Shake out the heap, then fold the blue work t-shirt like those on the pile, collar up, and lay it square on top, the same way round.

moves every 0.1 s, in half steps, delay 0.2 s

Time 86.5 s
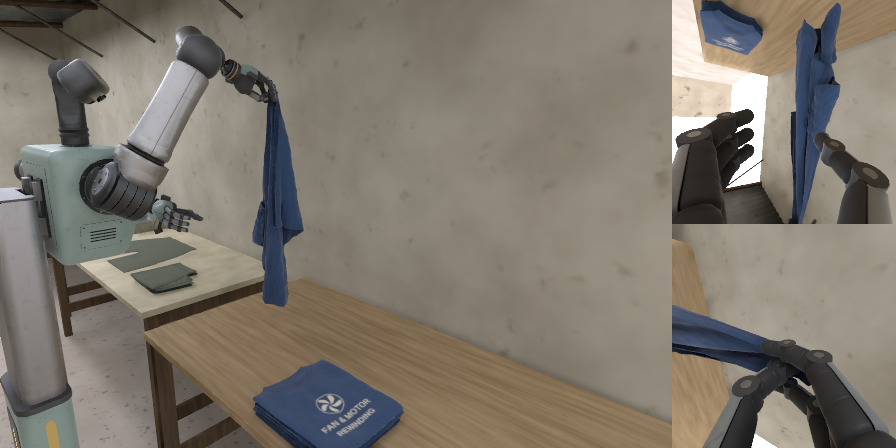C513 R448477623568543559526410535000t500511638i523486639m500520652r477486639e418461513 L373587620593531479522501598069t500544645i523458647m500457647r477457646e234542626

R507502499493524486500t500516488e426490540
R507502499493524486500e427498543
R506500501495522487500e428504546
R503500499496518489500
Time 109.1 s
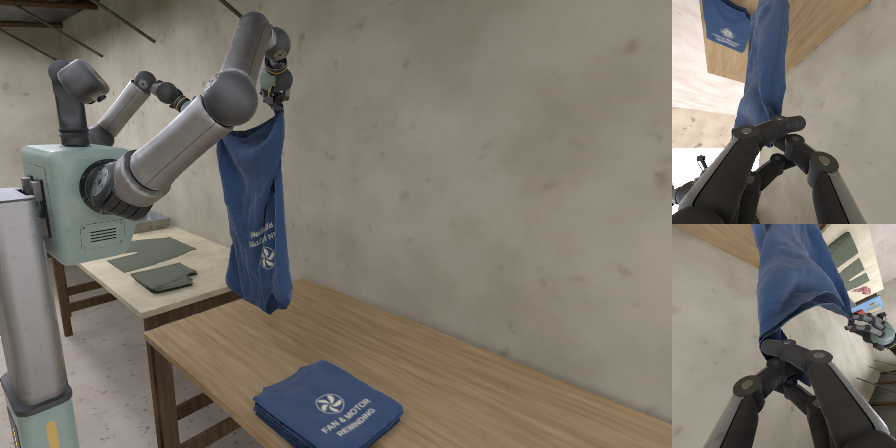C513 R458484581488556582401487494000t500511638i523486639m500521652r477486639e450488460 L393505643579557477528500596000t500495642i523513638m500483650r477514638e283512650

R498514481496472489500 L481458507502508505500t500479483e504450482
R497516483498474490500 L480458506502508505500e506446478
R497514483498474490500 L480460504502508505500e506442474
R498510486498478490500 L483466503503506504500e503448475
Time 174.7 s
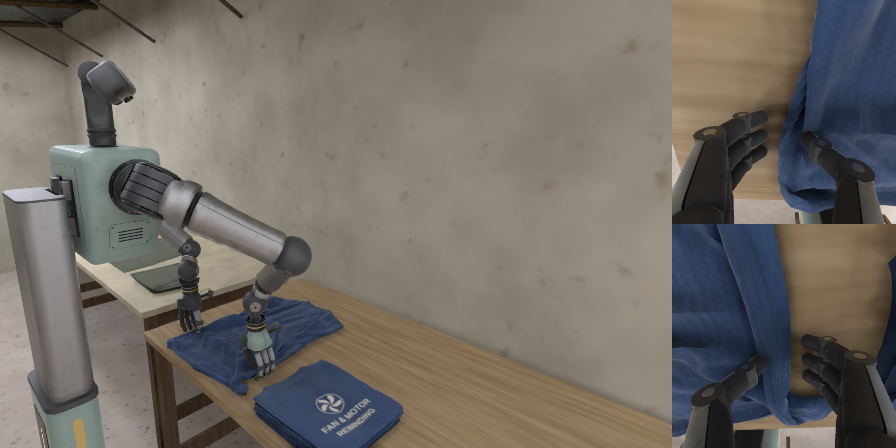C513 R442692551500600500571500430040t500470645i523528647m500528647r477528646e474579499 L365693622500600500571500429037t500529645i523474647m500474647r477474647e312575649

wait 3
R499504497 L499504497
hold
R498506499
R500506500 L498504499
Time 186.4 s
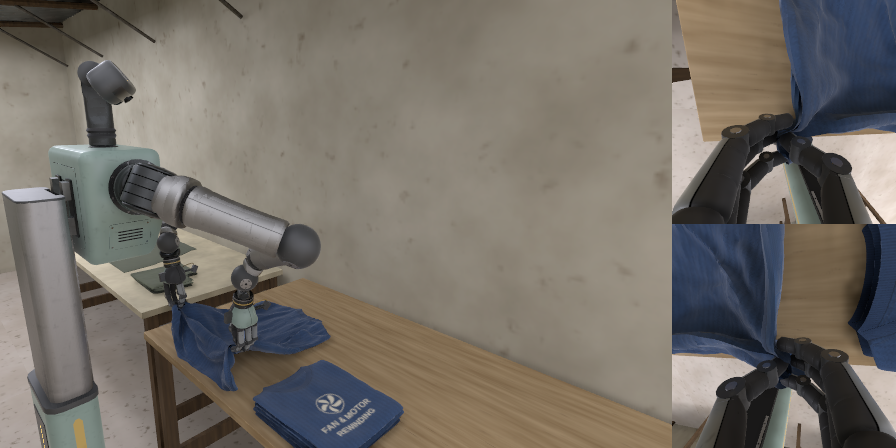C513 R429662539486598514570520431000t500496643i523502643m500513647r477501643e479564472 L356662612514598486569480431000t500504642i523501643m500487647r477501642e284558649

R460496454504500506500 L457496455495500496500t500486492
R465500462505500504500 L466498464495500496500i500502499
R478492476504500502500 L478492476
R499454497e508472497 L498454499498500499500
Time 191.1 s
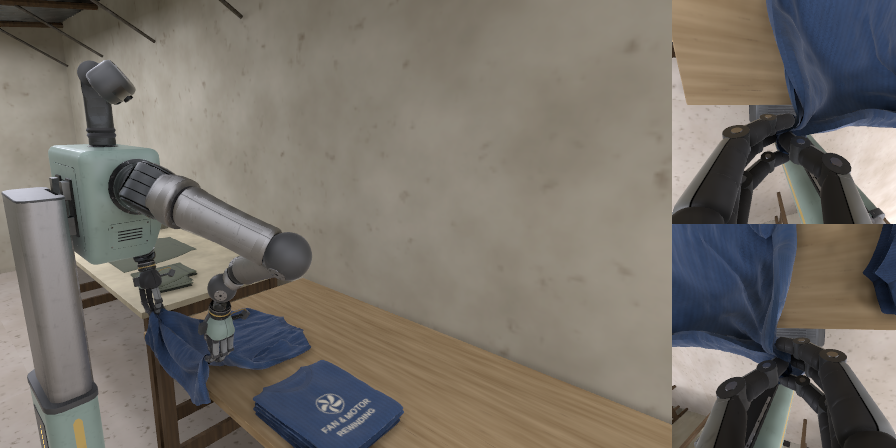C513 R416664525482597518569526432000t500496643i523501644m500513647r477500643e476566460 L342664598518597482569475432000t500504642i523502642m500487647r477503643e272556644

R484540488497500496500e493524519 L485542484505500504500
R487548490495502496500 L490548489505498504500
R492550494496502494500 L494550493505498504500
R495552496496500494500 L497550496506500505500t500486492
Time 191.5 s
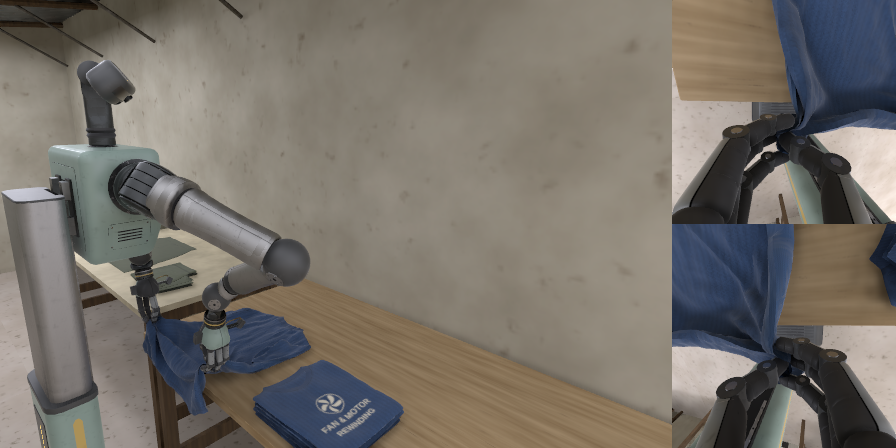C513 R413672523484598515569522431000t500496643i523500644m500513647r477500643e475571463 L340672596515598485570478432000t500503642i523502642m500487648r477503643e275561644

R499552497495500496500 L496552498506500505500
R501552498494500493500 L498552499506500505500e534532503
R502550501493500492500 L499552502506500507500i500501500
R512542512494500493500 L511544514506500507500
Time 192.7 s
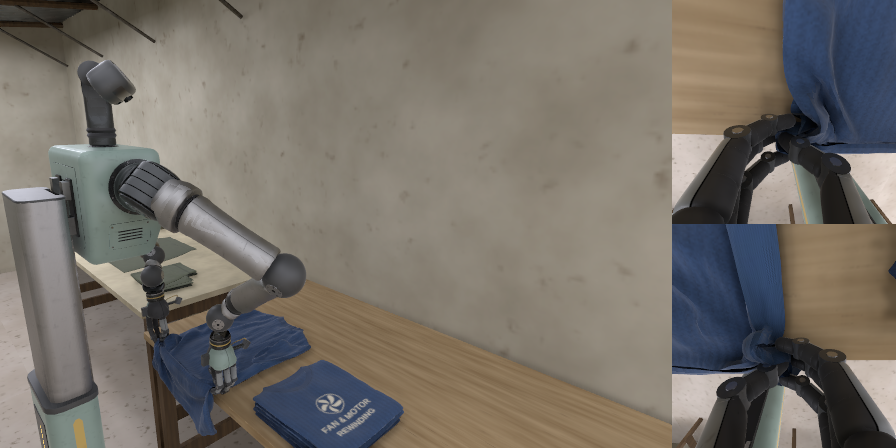C513 R418691527494600507571509430000t500496642i523500644m500514647r477500643e472582476 L343691601506600494571491430000t500503642i523503642m500486648r477503643e291574645

R501502498t500511494i500499499m500486495r500501500 L499502502t500489495i500499501m500516495r500499501
R504502495t500509496i500501500m500487496r500502501 L498502504t500492496i500497501m500514496r500498501
R507502494t500507497i500502501m500489497r500503502 L496502505t500494497i500497501m500513496r500497501
R506502496t500505498i500502501r500503502 L495502506t500494497i500497501r500497501
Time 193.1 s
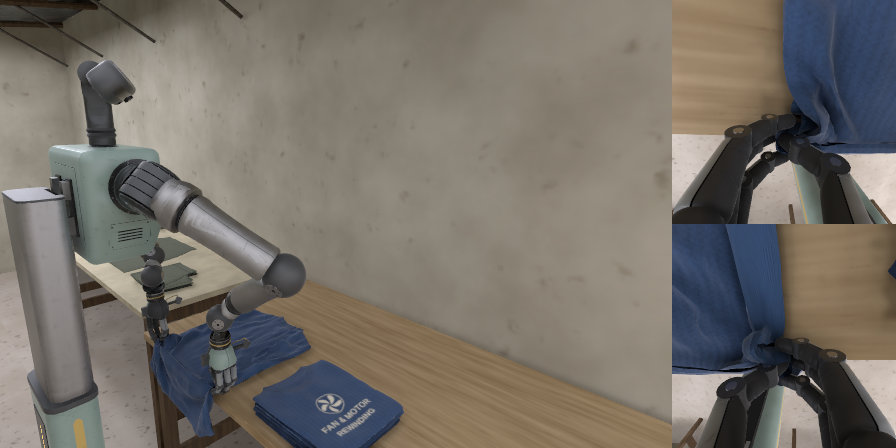C513 R418691527494600507570509430000t500496643i523501644m500513648r477501643e472582475 L343691601506600494571491430000t500503643i523502643m500487648r477502643e291574645

R506502496498500499500m500490497 L495502506t500495498i500498501m500512496
R507502494t500505498 L495500506t500496498i500498501r500498501
R507500494t500504498r500501500 L495500506500502500500m500511496
R505500494 L496502505t500496498
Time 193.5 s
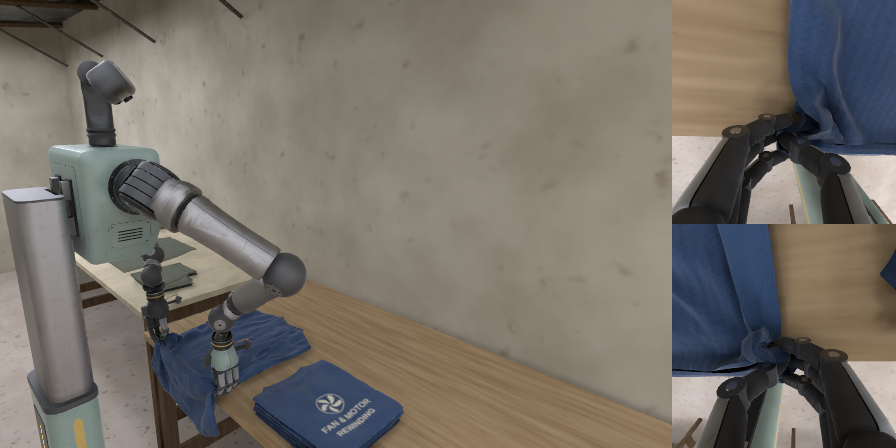C513 R420691526494600506570508430000t500495643i523502645m500513648r477504645e472581475 L342691603506600494571491430000t500504643i523499644m500487648r477499644e289573645

R504502495m500491497 L496502505r500499501
R506502496i500501501 L495502506t500496499i500499501m500510497
R506502496r500501501
Rt500504499
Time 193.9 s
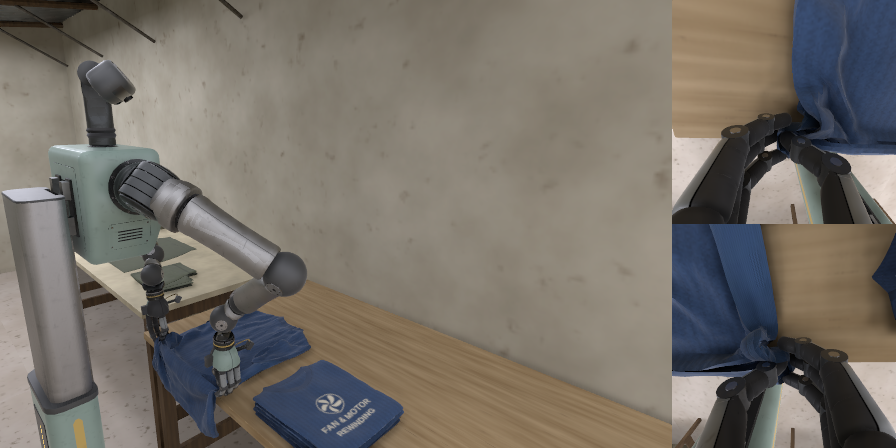C513 R422691525494600506570508430000t500495643i523503645m500513648r477504645e472580474 L342691604506600494570491430000t500505643i523498645m500487649r477498645e289572645

R499502497 L500500500
Lm500510496
Li500501500
Rr500499500
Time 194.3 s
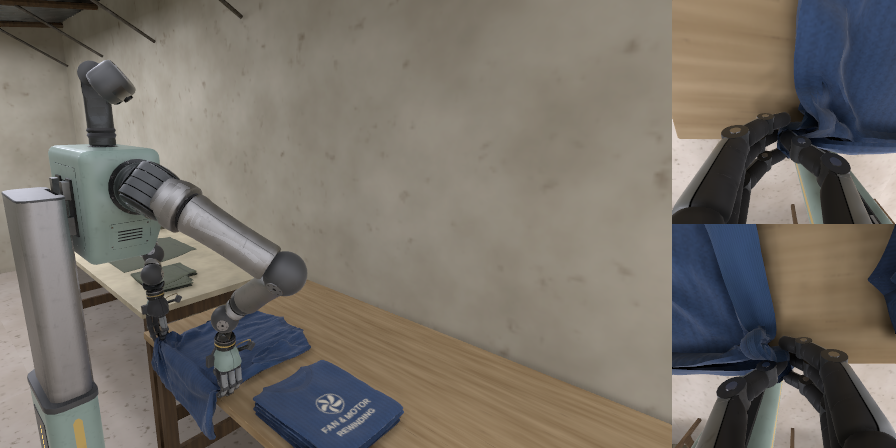C513 R422691525494600506570508430000t500495644i523504646m500513648r477506646e472580473 L342691605506600494571491430000t500505644i523498645m500488649r477498645e289572645

hold
Ri500499500
Rm500491497 L498502499
hold
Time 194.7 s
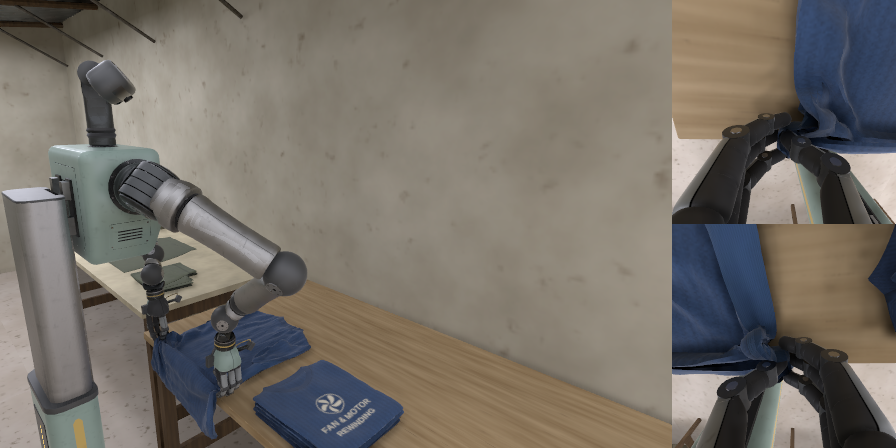C513 R422691525494600506570508430000t500495644i523504646m500513648r477505646e472580474 L342691605506600494571491430000t500505644i523498645m500488649r477498645e289572645

hold
Rt500505498
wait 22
R502502496 L495502502
R505502494 L494502504
R506500492 L491500505
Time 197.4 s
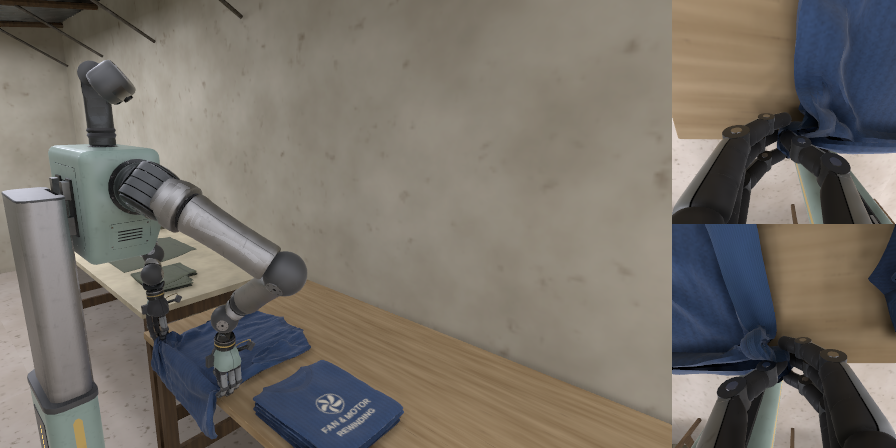C513 R422691525494600506570509430000t500495644i523503646m500513649r477505646e472580473 L342691605506600494570491430000t500505644i523498645m500488649r477498645e288572645

R506498492t500504498 L493498506t500496498
R503496493t500497500i500507501m500498498r500507501 L495498502t500504500i500492501m500503497r500493501
R502496496t500482501i500520501m500511498r500519501 L497496501t500518501i500481502m500489498r500480502
R501494498t500473501i500528501m500517499r500521501 L498494499t500527501i500477501m500480498r500472501
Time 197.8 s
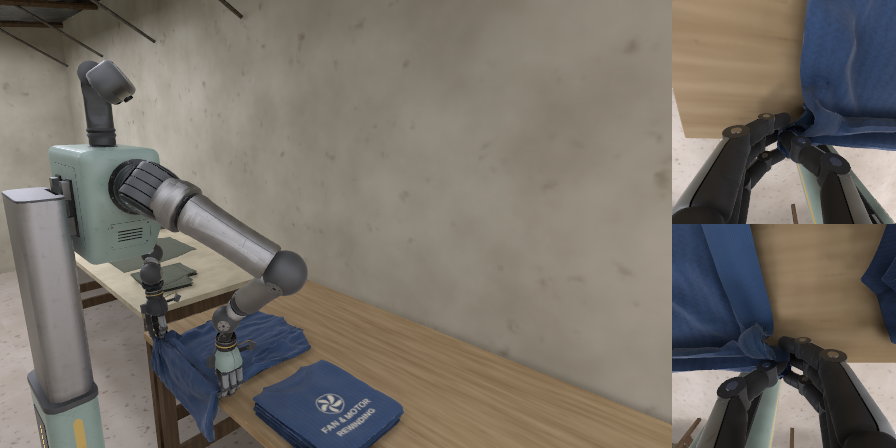C513 R423690523494600506570509430001t500494644i523504646m500512648r477506646e473579472 L340690606506600494571491430000t500506644i523497646m500488648r477496646e287571645

R500492500t500475500i500523500m500520499r500520500 L500492500t500525500i500476500r500477500
R498492499r500514500 L498492499m500487500r500486500
R499492497 L498492499
R502490496 L497490501t500503500m500497500r500497500
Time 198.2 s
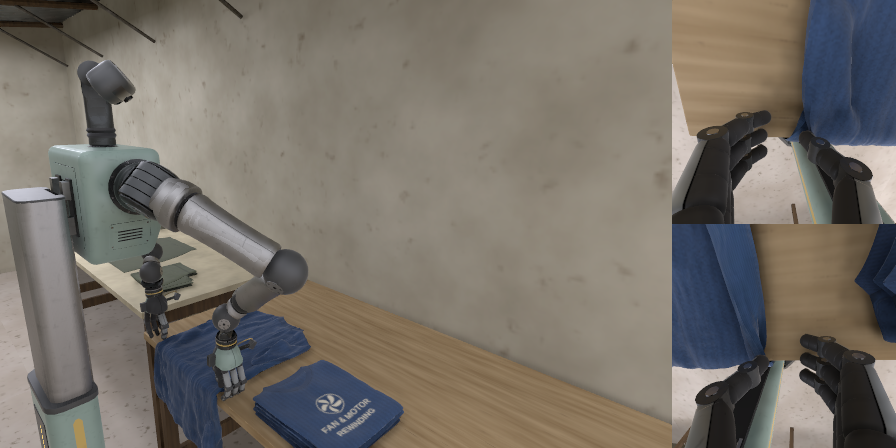C513 R423688523494600506570508430044t500469645i523531647m500531647r477529647e473578471 L340689606506600494571491430044t500531645i523471647m500470647r477470647e286570646

R502488496t500499500 L497488501
R503484495 L496484500
R503480495 L495478502
R505472498 L498472504
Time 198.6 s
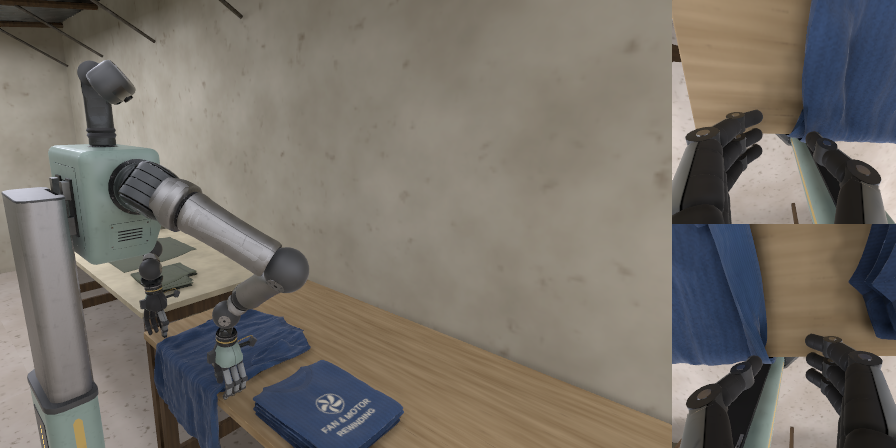C513 R424685523494600506570508430050t500465645i523533646m500533646r477533647e474576470 L340686607506600494571491430050t500535645i523467646m500467647r477467647e285568646

R507468503 L504468506
R512470512502500496500 L512468512503500499500
R518472522502500492500 L522470519507500499500
R527464537501500487500e515486538 L536464528512500497500
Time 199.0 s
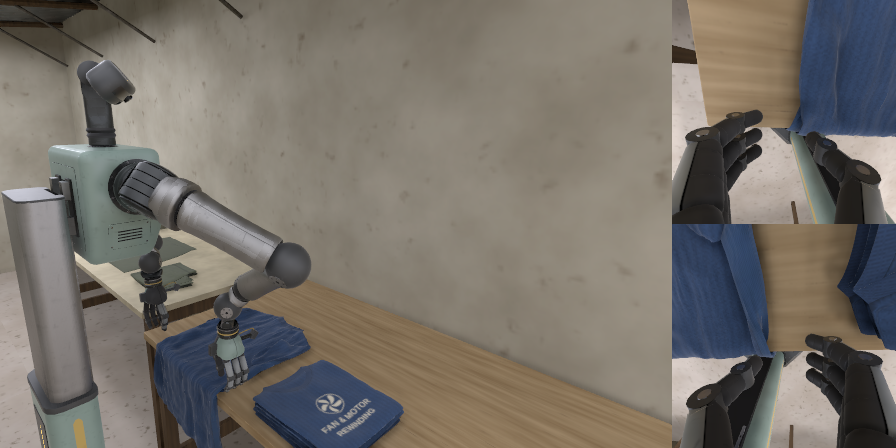C513 R426679524495600506570508430050t500465645i523533646m500533646r477533647e475573469 L341679609507600495571492430050t500535645i523467646m500467647r477467647e283564646

R535456547502500486500 L546458533514500498500
R541456554503500484500 L554458541517498497500
R543460558505500485500 L557462542517498497500
R544466562507500486500 L559466543513500495500e545490517
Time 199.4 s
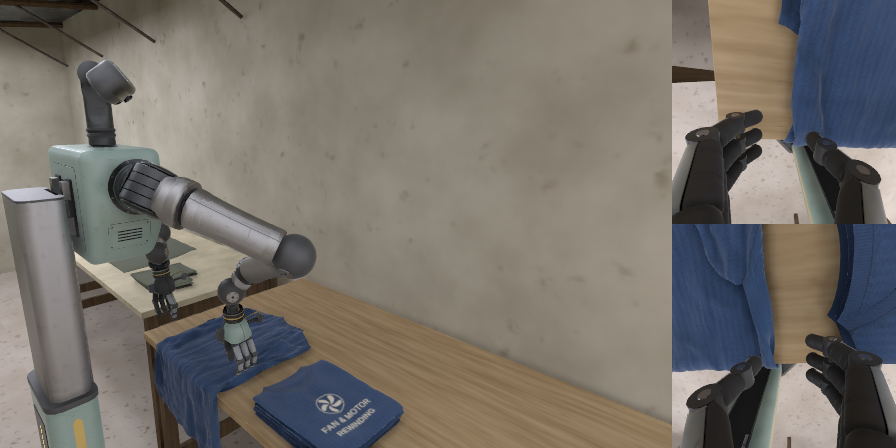C513 R434670534505600508571503430050t500465645i523533646m500533646r477533647e478570478 L351670616509599505571497429050t500535645i523467646m500467647r477467647e288563649

R544474562508500488500 L560472546511500494500
R545476565507500490500 L562474547511500492500
R543476564508500493500 L562476547509500491500
R542476566509500491500 L562476547508500493500
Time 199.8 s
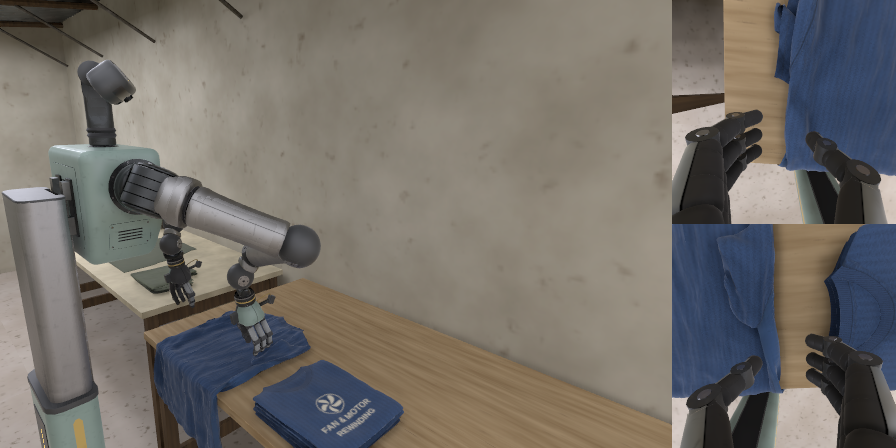C513 R444663548514598513571500430050t500465645i523533646m500533646r477533647e480567486 L365663627514598514571500430050t500535645i523467646m500467647r477467647e296561652

R541478568509500491500 L564478548508500493500
R543480569509500491500 L566480547509500491500
R542480571508500493500 L566480547509500491500
R540482570508500493500e502486534 L565482546511500492500
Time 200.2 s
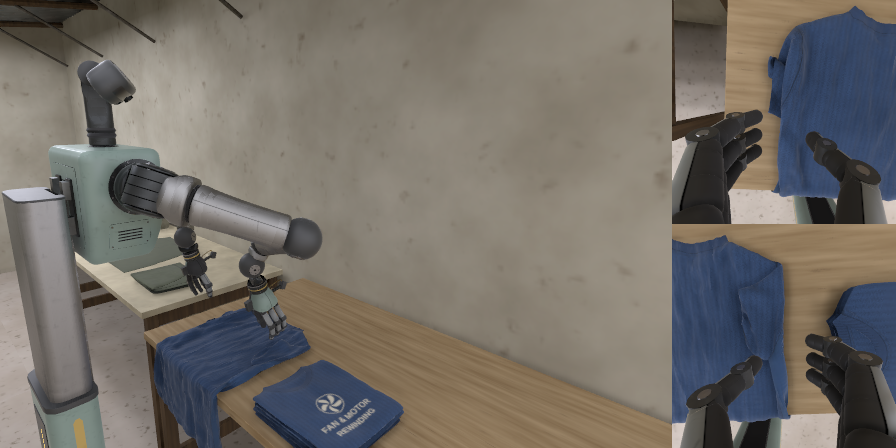C513 R454658563520596519571500429050t500465645i523533646m500533646r477533647e481564493 L379658637519596519571500430050t500535645i523467646m500467647r477467647e303560653

R540484570511500492500e499486535 L564484548511500492500
R539486571509500491500 L566484548509500491500
R539488573509500491500 L566486547508500493500e540494503
R539490573508500493500 L566490547508500493500e543494503
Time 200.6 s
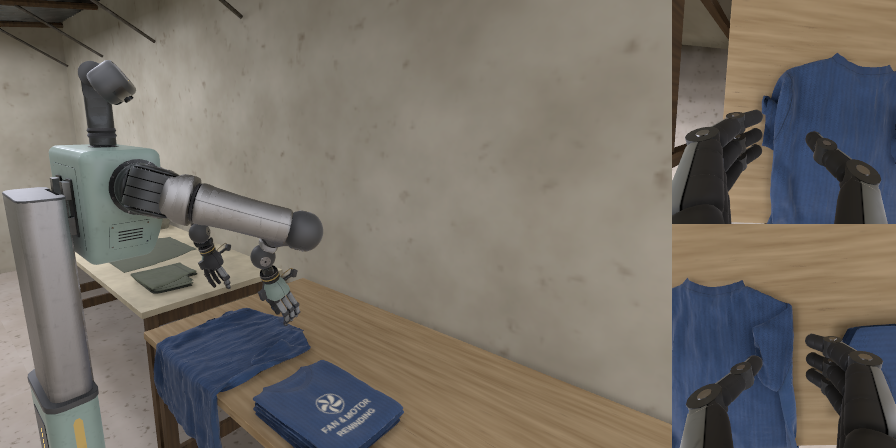C513 R463654579525594525571500429050t500465645i523533646m500533646r477533647e480562501 L394654648525593525571500430050t500535645i523467646m500467647r477467647e310559654

R539492573508500493500 L568492548509500491500
R539494573510500493500 L566494547509500491500
R535496572510500493500 L565494546508500493500
R529496560508500493500 L554496536507500494500
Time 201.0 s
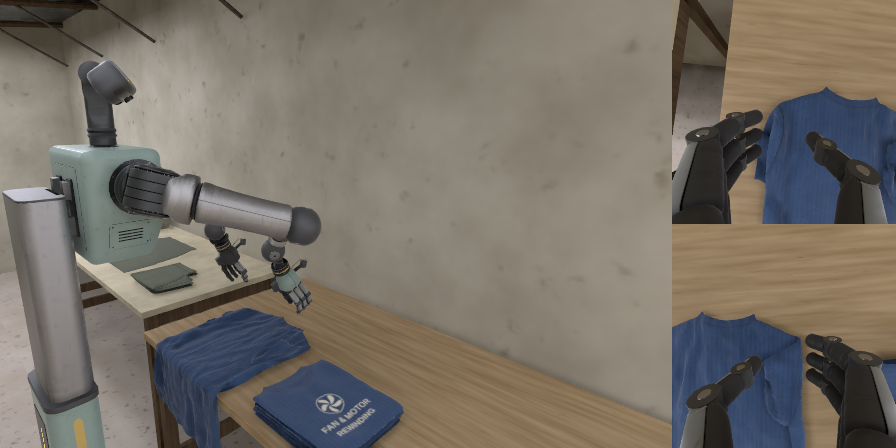C513 R472652595530591530571500429050t500465645i523533646m500533646r477533647e479561509 L408652658530590530571500430050t500535645i523467646m500467647r477467647e319559654

R520498542 L539498525504500495500
R510500520504500497500 L518500513504500497500
hold
L499500497
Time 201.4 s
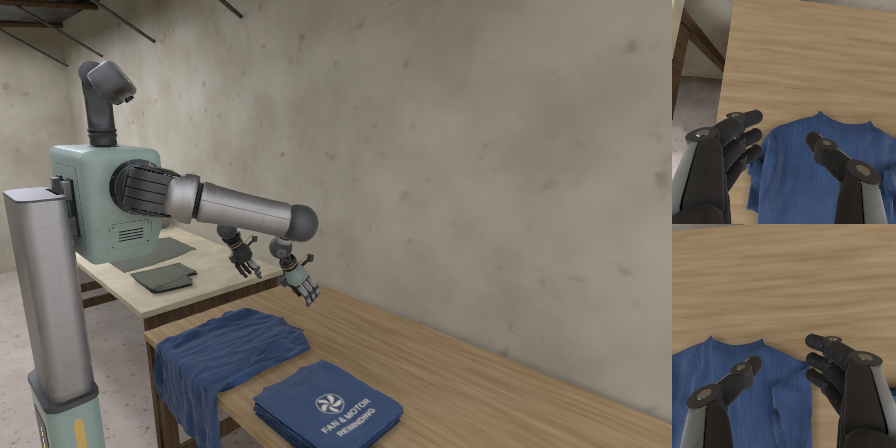C513 R478651605533589533571500430050t500465645i523533646m500533646r477533647e477561515 L417651664533588533571500430050t500535645i523467646m500467647r477467647e325559654

hold
hold
hold
R498496499496504503500t500503500i500497500m500497500r500496500 L502496496496498503500t500496500i500503500m500504500r500504500
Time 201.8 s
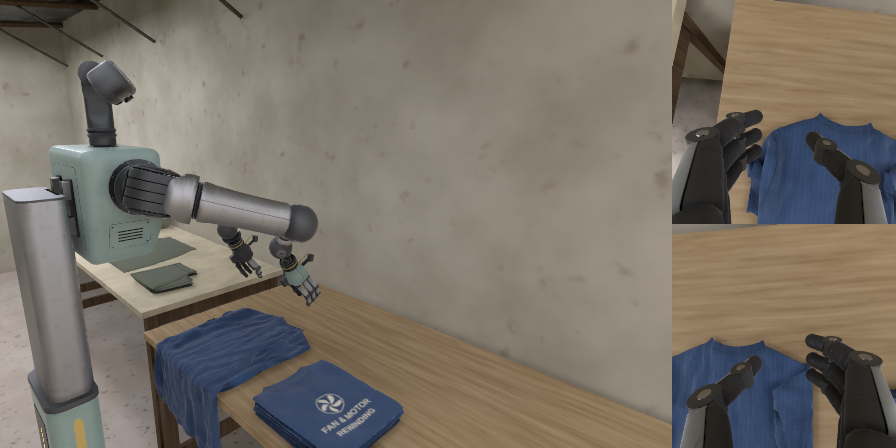C513 R478651605533588533571500430050t500465645i523533646m500533646r477533647e477561514 L417651664533588534571500430050t500535645i523467646m500467647r477467647e325559654

R497490496494508508500t500505500i500495500m500495500r500495500 L504488495493496506500t500495500i500505500m500505500r500505500
R497482496491512514500r500495500 L511482494488492507500t500495500m500505500r500505500
R496478494488516516500t500505500i500495500m500495500r500496500 L513478495483490512500t500498500i500501500m500501500r500501500
R495474496488518516500t500502500i500499500m500499500r500498500 L514474493482488514500t500494498i500503499m500503499r500503499
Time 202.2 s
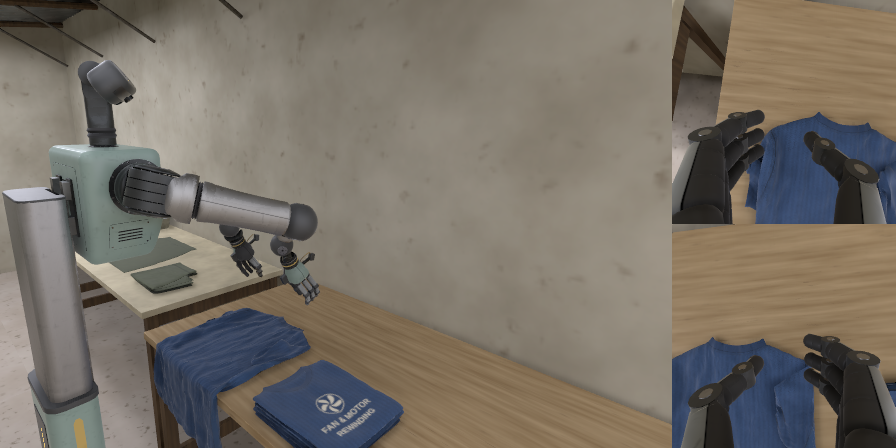C513 R477649604530591528567501426043t500469645i523529647m500530646r477529647e477560516 L419649664529591530573499432042t500531645i523471647m500471647r477471647e329558654

R495476496488518516500t500509498i500495499m500496499r500495499 L514476493482488514500t500498500i500501500m500502500r500502500
R494476495487518518500t500502500i500499500m500498500r500499500e491476533 L514476493482488514500t500496499i500501500m500502500r500502500
R496476494487518518500t500506499i500497500m500497500r500497500e493464534 L513476495482488514500t500490498i500505499m500505499r500505499
R496476494485518517500t500498501i500501501m500500501r500501501e491462533 L512476493483488512500t500500501i500499500m500501500r500501500e556472489
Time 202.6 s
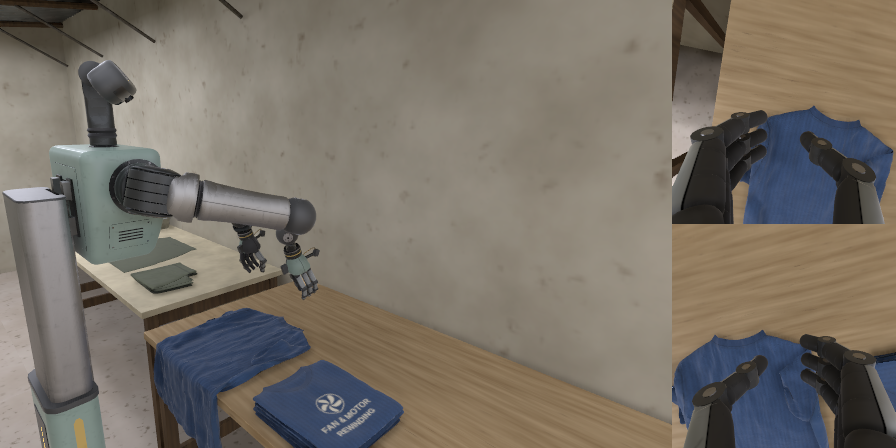C513 R476644603520597517556503417034t500474644i523525646m500526646r477525646e475556522 L422644662517597519579498439037t500528645i523472646m500473646r477473647e339555652

R496476494485518517500r500501500e489464532 L512476493485490513500t500502501i500501500e557464487
R495474496487518518500i500501500e489462532 L513474495484490515500e558462481
R496476494488516516500e488464530 L513476495482488514500e561466478
R495482496490514513500e488474525 L511482494486490511500e550472477
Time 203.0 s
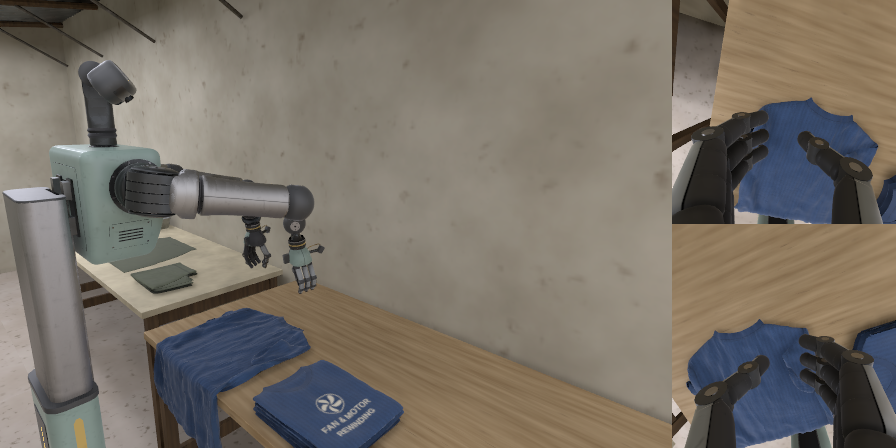C513 R475638602508600505544501410035t500473645i523526647m500526647r477526647e474548529 L425638661506599508584499447034t500526645i523474646m500475646r477475646e350548649

R495488496493510510500e491482520 L506486496490494507500t500501500e535480486
R497494496495506506500 L502492496496496505500
hold
R498500499500500500500 L498502499500500500500
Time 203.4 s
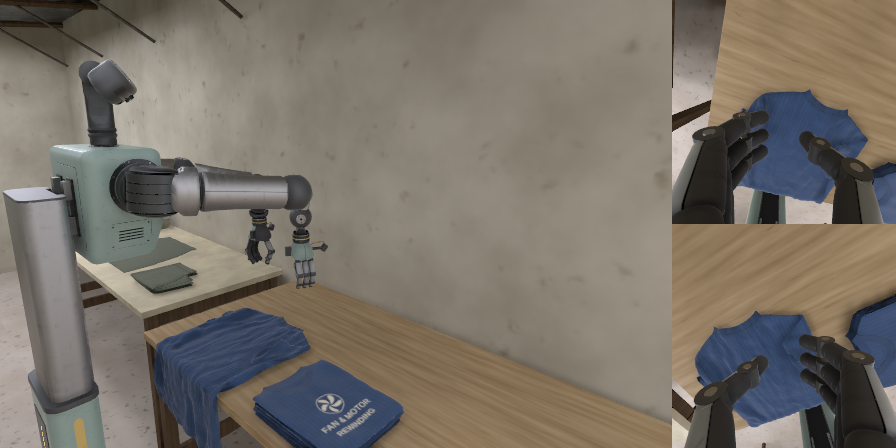C513 R474635602500600500536500407035t500473645i523526647m500526647r477526647e472544533 L426635660500600500588500452035t500527645i523474646m500475646r477474646e358544646

L498502499
hold
R499506497e500506500 L497506496e501506498
R499516497e500516500 L498516499e501516498
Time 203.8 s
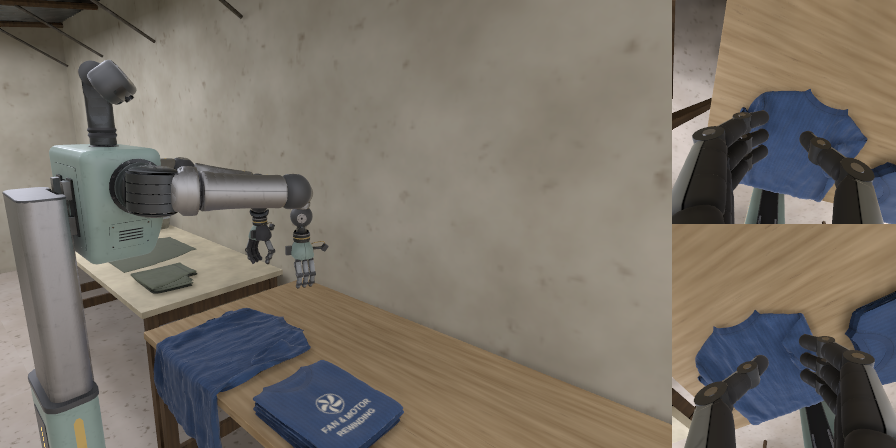C513 R474635602500600499536499407035t500473645i523526647m500526647r477526647e472544533 L426635660500600500588500452035t500527645i523474646m500475646r477474646e358544646

R499528497e500528500 L498528499e501528498
R498536499e499538502 L499536497e503536499
R498544499e499546502 L499544497e503544499
R498554499e499552502 L499552497e504552497
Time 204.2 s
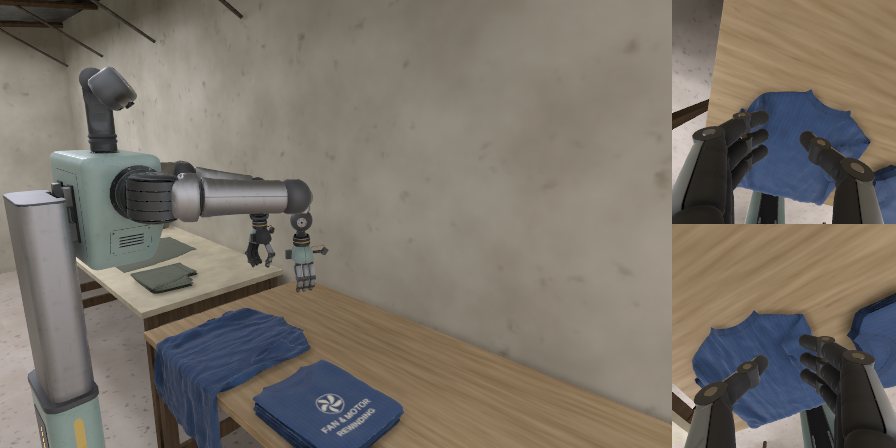C513 R474641602500600500536500407035t500473645i523526647m500526647r477526647e472549533 L426641660500600500588500452035t500527645i523474646m500475646r477474646e358549646

R499562497e496556503 L498562499e504558497
R498556499e497550501 L498556499e504552497
R499550497e499548502 L498550499e503548499
R499542497e500544500 L499542497e503544499
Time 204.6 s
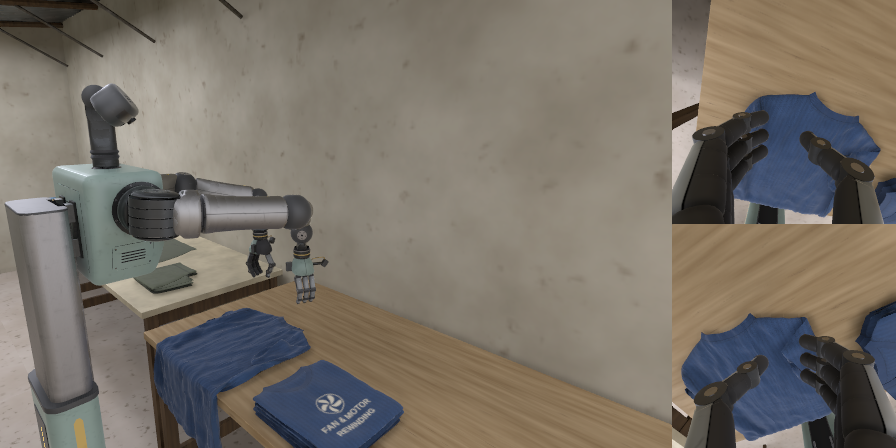C513 R474653602500600500536500407035t500473645i523526647m500526647r477526647e472561533 L426653660500600500588500452035t500527645i523474646m500475646r477474646e358561645

R499544497e499546502 L499546497e503546499
R498546499e499546502 L499546497e503546499
R498546499e499544502 L498544499e503546499
R498548499e499546502 L498546499e501546498
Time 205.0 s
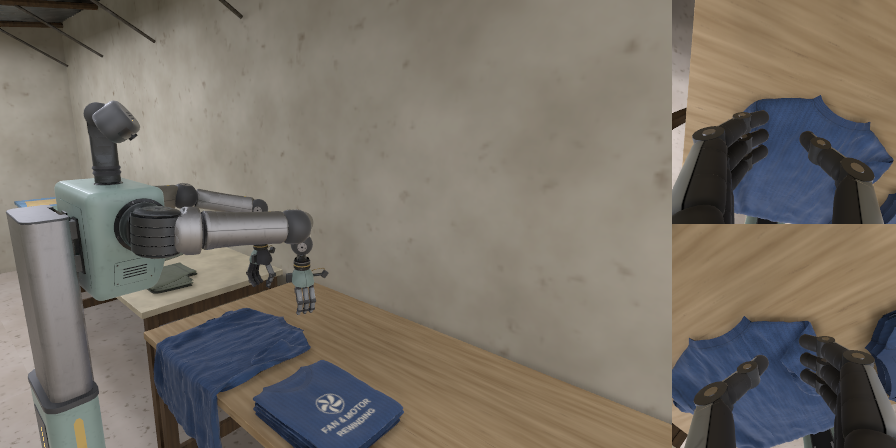C513 R474663602500600500536500407035t500473645i523526647m500526647r477526647e472571533 L426663660500600500588500452035t500527645i523474646m500475646r477474646e358570645

R498544499e500546500 L498546499e501546498
R499544497e500546500 L499546497e503546499
R499548497e500548500 L499546497e503548499
R499548497e499548502 L499546497e503548499
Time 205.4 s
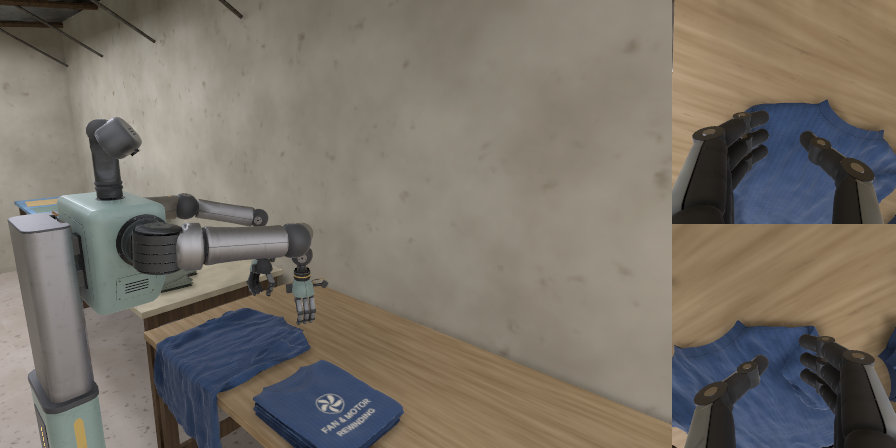C513 R474673602500600500536500407035t500473645i523526647m500526647r477526647e472581533 L426672660500600500588500452035t500527645i523474646m500475646r477474646e358580645

R498546499e499546502 L498546499e503546499
R498544499e499544502 L498544499e501544498
R498536499e500540500 L498536499e500540500
R499528497e500534500 L498528499e500534500
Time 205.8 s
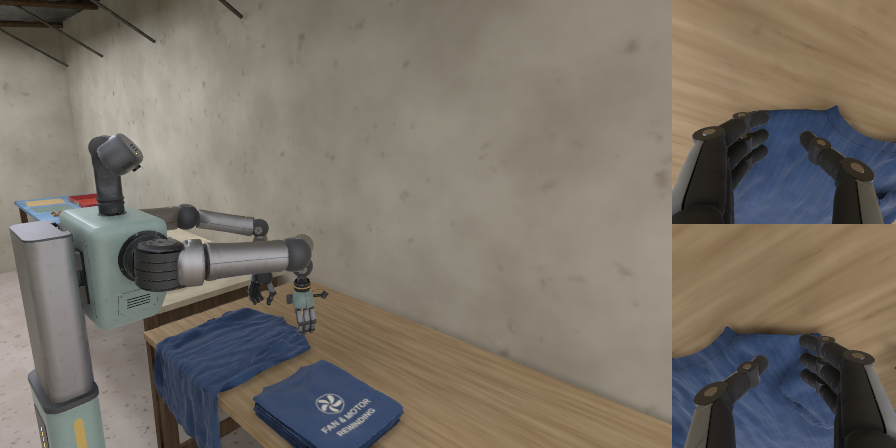C513 R474683602500600500536500407035t500473645i523526647m500526647r477526647e472590533 L426682660500600500588500452035t500527645i523474646m500475646r477474646e358590645

R498516499e500520500 L499516497e499520497
hold
hold
hold
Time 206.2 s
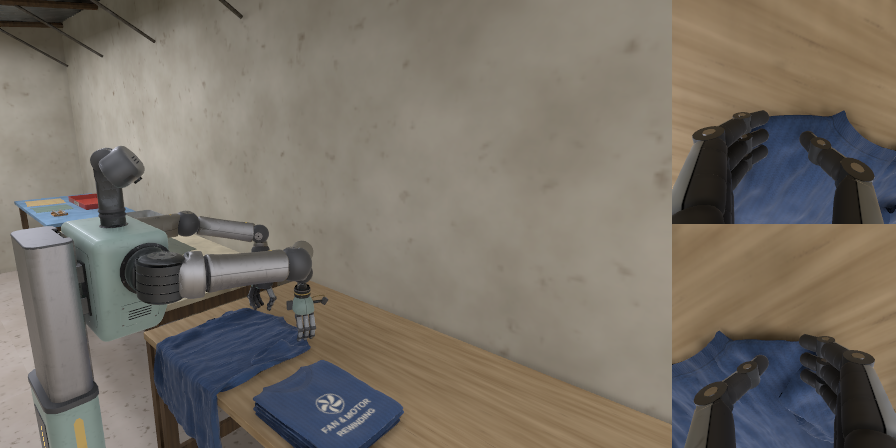C513 R474686602500600500536500407035t500473645i523526647m500526647r477526647e472595533 L427686660500600500588500452035t500527645i523474646m500475646r477474646e358595646

hold
hold
L498504499
R497506501 L498506499
R495510502e497496507 L499510497e504498495
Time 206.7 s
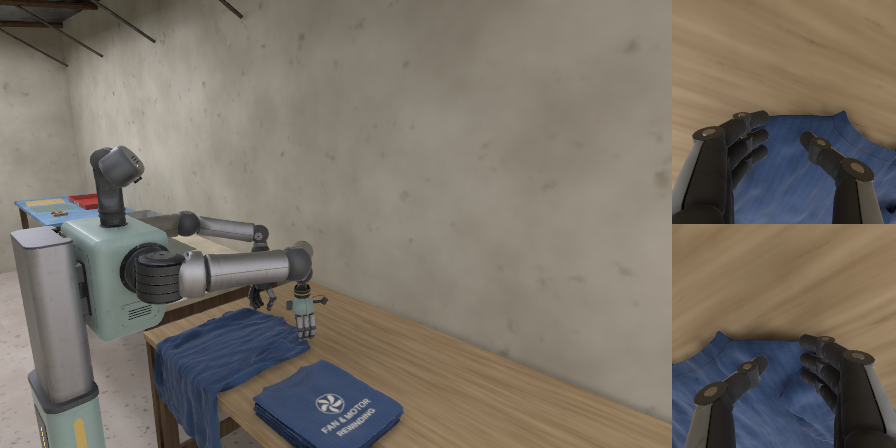C513 R474686602500600500536500407035t500473645i523526647m500526647r477526647e472595533 L426686660500600500588500452035t500527645i523474646m500475646r477474646e358595646

R494512504e496494509 L501512498e505496494
R496510503e495498506 L501510498e506498496
R496512503e495502506 L501510498e507500494
R496512503e494502504 L501512498
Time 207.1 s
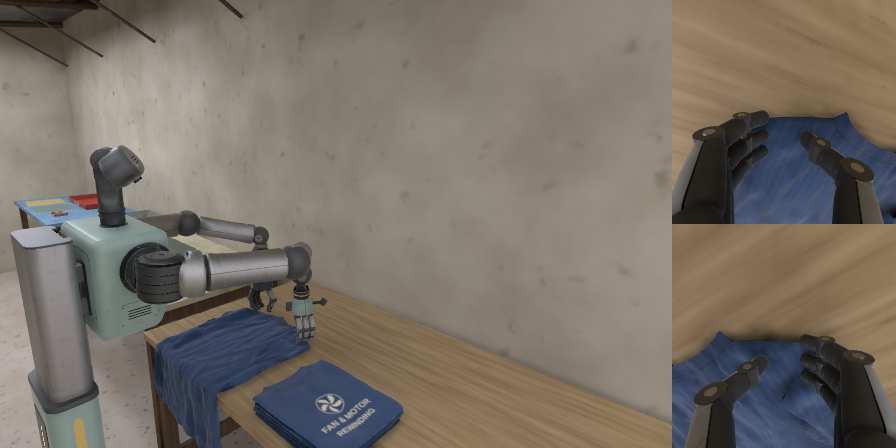C513 R474688603500600500536500407035t500473645i523526647m500526647r477526647e471595534 L427688660500600500588500452035t500527645i523474646m500475646r477474646e359595645

R494512504e493502506 L501512498
R494512504e492498507 L498512499
R496510505 L500510500
R496510503 L499510497e508496497
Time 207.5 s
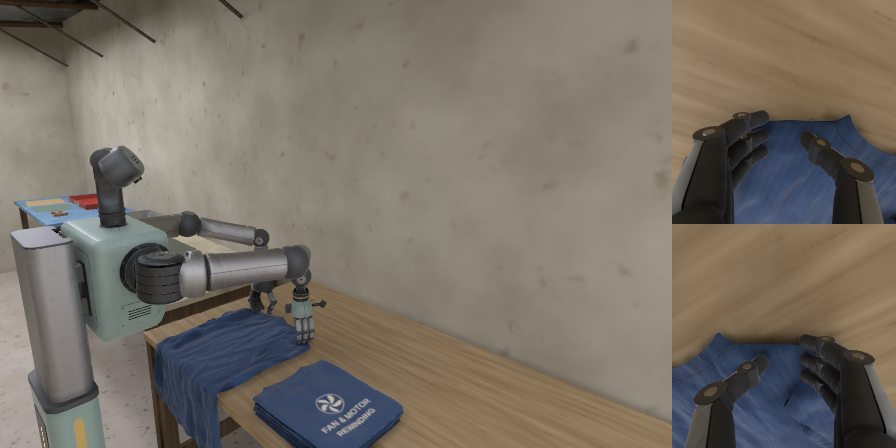C513 R473691604500600500536500407035t500473645i523526647m500526647r477526647e470595536 L427691659500600500588500452035t500527645i523474646m500475646r477474646e360595645

R495512502e495500506 L500512496e509494495
R496508503e497496507 L501508498e507496494
hold
hold
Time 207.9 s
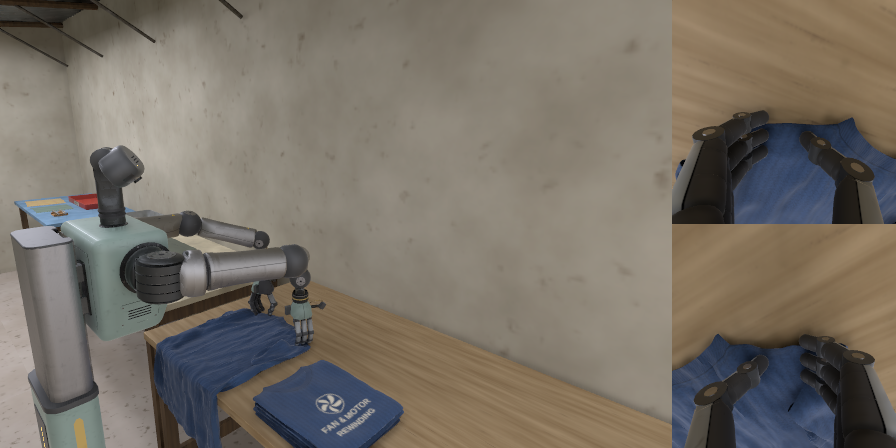C513 R472692605500600500536500407035t500473645i523526647m500526647r477526647e469594537 L427692659500600500588500452035t500527645i523474646m500475646r477474646e361594644

hold
Rt500499500 Lm500499500
R498504499
R498506499 L498506499
hold
Lr500499501
R498506499 Lm500499501
Rt500501500i500498500m500498500r500498500 Lt500498500m500501501r500501501
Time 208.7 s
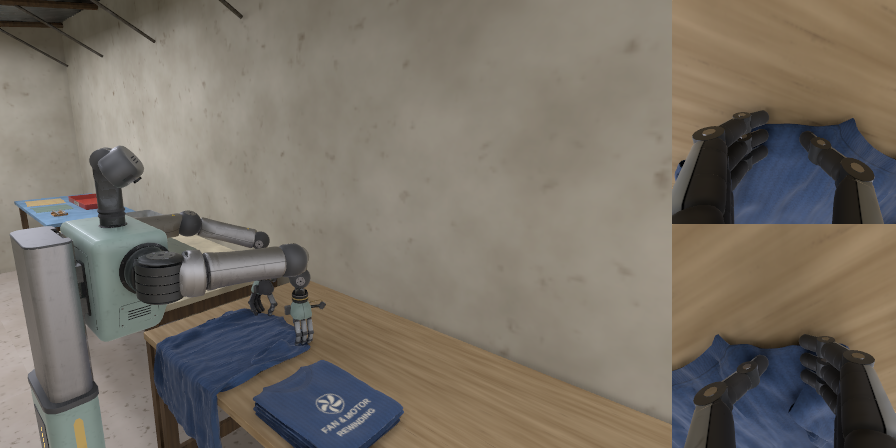C513 R472692605500600500536499407036t500473645i523526647m500526647r477526646e469594538 L427692659500600500588500452035t500527645i523474646m500474646r477474646e361594644

R498506499502500501500t500504500 Lt500497499m500501500r500501500
Rt500512497i500494499m500493499r500494499 L498508499t500488497i500505500m500505499r500506499
Rt500519493i500490497m500489497r500490497 Lt500481493i500509498m500509497r500510497
Rt500519493i500489497m500488497r500489497 L501506498t500481493i500510497m500510497r500511497
Rt500514495i500491498m500491498r500491498 Lt500486495i500509498m500509498r500509498
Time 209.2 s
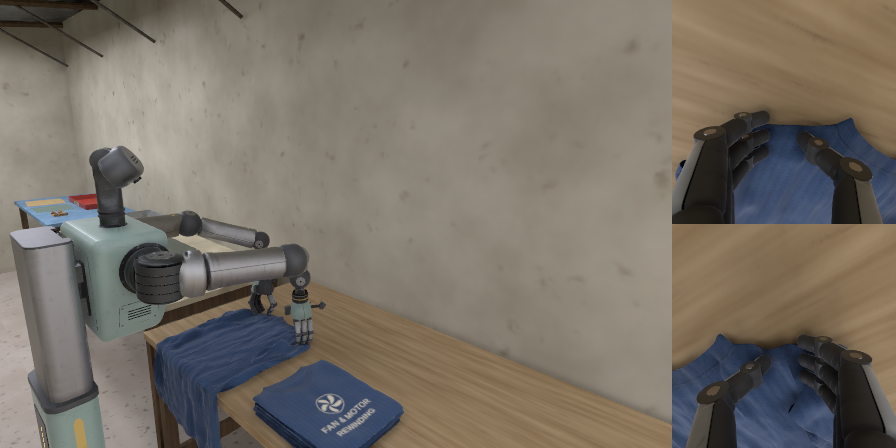C513 R472693605500600500536500407021t500482643i523520645m500521645r477521645e469594537 L427693660500600500588500452022t500518642i523478646m500479645r477479645e361595644

R498504499t500505500i500496500m500496500r500496500 Lt500494499m500505500r500505500
Rt500498502i500499501m500499501r500499501 Lt500501502i500502501m500502501r500501501
R498504499t500495504i500501502 L498504499t500505504i500499502r500500502
Rt500495503m500500501r500501501 L498506499t500506504r500499502
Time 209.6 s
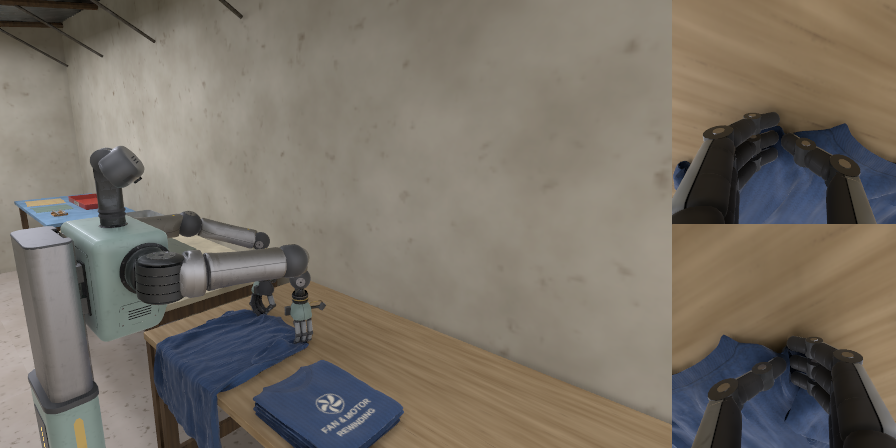C513 R472693605500600500536500407003t500493640i523513644m500514644r477514644e469595537 L427693659500600500588500452003t500507639i523486644m500486644r477487644e361595644

R498506499t500495503i500501501m500501502r500501502 Lt500505503m500499501
Rt500496502 Lm500498502
Rt500496502 Lt500503502
Rt500496501i500502500m500502501r500502501 Lt500504502i500499501r500497502
Rt500494502i500503501m500504501r500504501 Lt500506502i500498501m500496502r500495502
Rt500493502i500504501m500505501r500505501 Lt500507502i500497501m500495502
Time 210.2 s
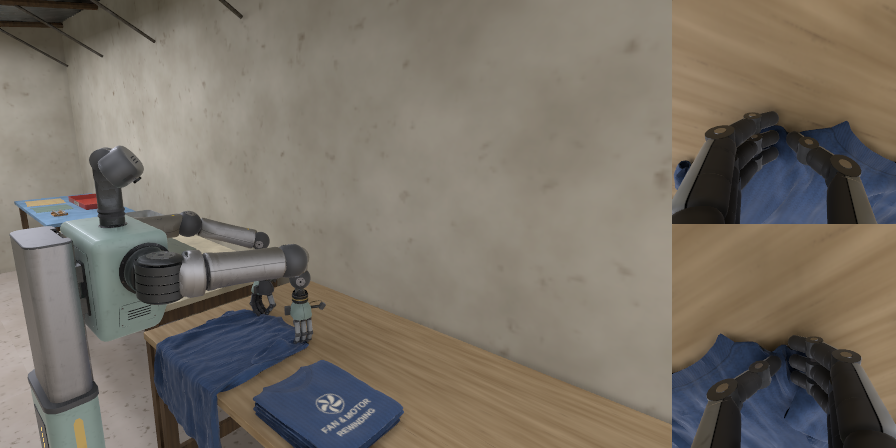C513 R472693605500600500536500407009t500487643i523514646m500513645r477514645e469595537 L427693660500600500588500452009t500513643i523485646m500487645r477487645e361595644

R499506497t500493502 Lt500507501m500495501r500494501
Rt500493502m500505502r500505502 Lt500506501m500494501r500494502
Rt500493502m500505502r500505502 L498506499t500506501m500494501r500493502
Rm500505502 Lt500505501m500494502r500493502
